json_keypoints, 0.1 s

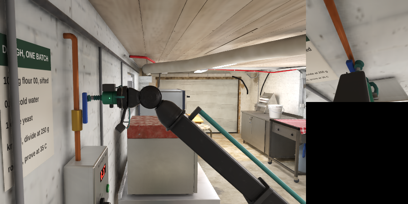R 119 1000 1663, -1 100 0, 100 1 0, 40. Camera -608 809 1713, 100 -1 -9, -2 -100 0
{"arm": {"points": [120.3, 880.0, 1663.5, 89.2, 999.7, 1663.4, 149.2, 1000.3, 1663.5]}}

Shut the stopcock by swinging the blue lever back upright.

{"arm": {"points": [132.2, 869.3, 1662.4, 101.1, 989.1, 1662.1, 161.1, 989.6, 1662.2]}}
